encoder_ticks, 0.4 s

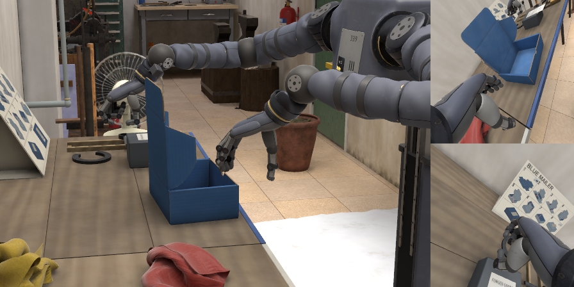R joints 51 61 -53 94 50 -59 39, 619 -372 939, 8 2 -100, 99 -9 8, 17, tips 17 24 106, 17 69 106, 6 44 74, -10 40 66, -21 39 59. L joints 42 75 -51 134 66 -52 16, 419 203 966, 6 -6 -100, -73 68 -9, 79, tips 15 0 124, 21 -94 125, 4 -94 126, -13 -95 122, -27 -94 107. Torso joints 709. Base. Camera 817 1547 1372, -23 -94 -24, -97 24 0
2634,2741,1449,3123,2614,1381,2487,17,17,24,106,17,69,106,6,44,74,-10,40,66,-21,39,59,2526,2899,1473,3577,2802,1460,2225,79,15,0,124,21,-94,125,4,-94,126,-13,-95,122,-27,-94,107,709,0,0,2048

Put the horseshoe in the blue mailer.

2642,2710,1452,3080,2550,1324,2580,21,16,21,106,17,72,107,6,44,75,-10,40,67,-21,39,59,2526,2898,1473,3577,2802,1459,2225,79,15,0,124,21,-94,125,4,-94,125,-13,-95,122,-27,-96,107,709,0,0,2048
